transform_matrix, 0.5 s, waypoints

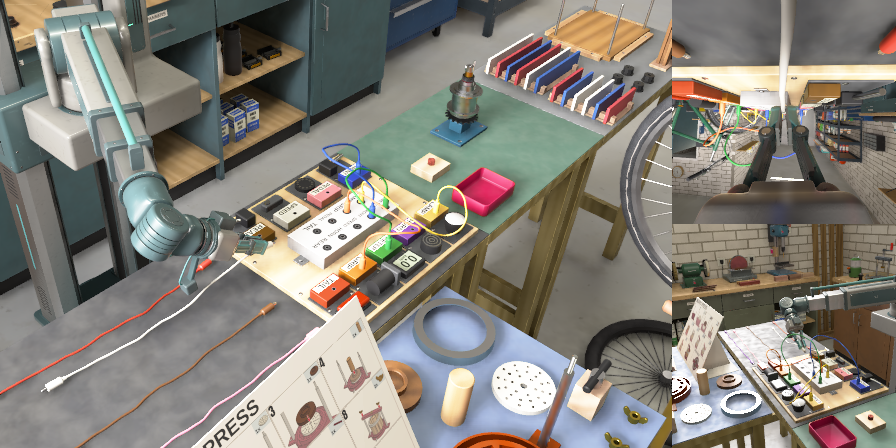R 611 -46 65, 9 82 -57, -100 7 -6, 5. Camera 1369 -743 960, -49 60 -63, 75 66 5
matrix: 0.012 -0.996 0.094 0.611 -0.570 0.070 0.818 -0.046 -0.821 -0.063 -0.567 0.065; gripper: 0.005

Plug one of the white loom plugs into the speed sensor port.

matrix: 0.306 -0.950 0.062 0.596 -0.864 -0.250 0.437 0.008 -0.399 -0.187 -0.897 0.165; gripper: 0.000
